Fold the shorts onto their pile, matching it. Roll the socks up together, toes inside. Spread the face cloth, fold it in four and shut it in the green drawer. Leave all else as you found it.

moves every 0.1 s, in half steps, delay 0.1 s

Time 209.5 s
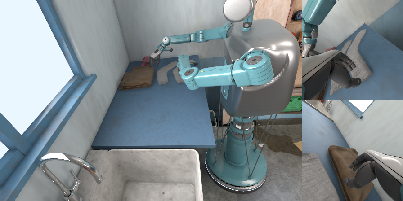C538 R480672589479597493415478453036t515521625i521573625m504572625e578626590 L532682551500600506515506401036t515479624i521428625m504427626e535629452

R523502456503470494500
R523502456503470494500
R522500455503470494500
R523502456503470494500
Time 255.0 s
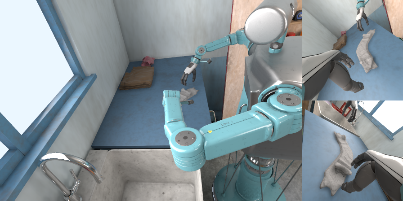C538 R539677518491599494416490447063t515508624i521585625m504586625e632618535 L501662426500600504522504402063t515492624i521414625m504414625e509607329

Re505546486
Re504556482
R500500500e500564477
Re496568472
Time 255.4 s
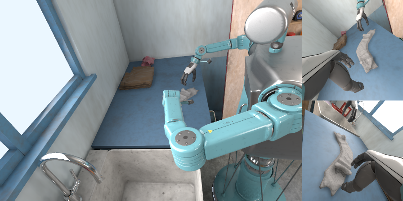C538 R539677518491599494416490447063t515508624i521585625m504586625e633627532 L501662426500600504522504402063t515492624i521414625m504414625e509607329

Re491572466
Re486572463
Re482564464
hold
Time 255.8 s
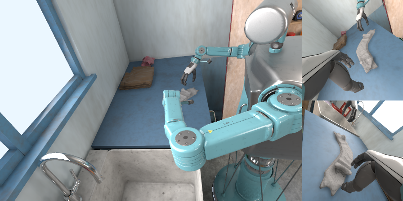C538 R539677518491599494416489447063t515508624i521585625m504586625e631643525 L501662426500600504522504402063t515492624i521414625m504414625e509607329

hold
hold
hold
E503495
E508488
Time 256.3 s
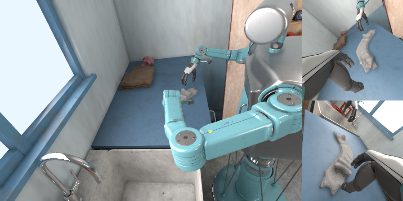C538 R539677518491599494416490447063t515508624i521585625m504586625e630647523 L501662426500600504522504402063t515492624i521414625m504414625e509607329

E509486
hold
hold
hold
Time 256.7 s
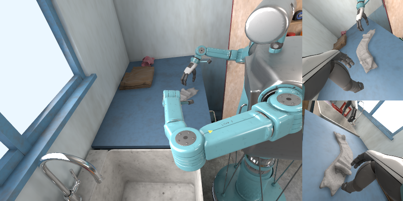C538 R539677518491599494416490447063t515508624i521585625m504586625e630647523 L501662426500600504522504402063t515492624i521414625m504414625e509607329

hold
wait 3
R504506499t500506500i500495500m500495500
R508512497502498499500e504508492
R509516496i500495500m500495500
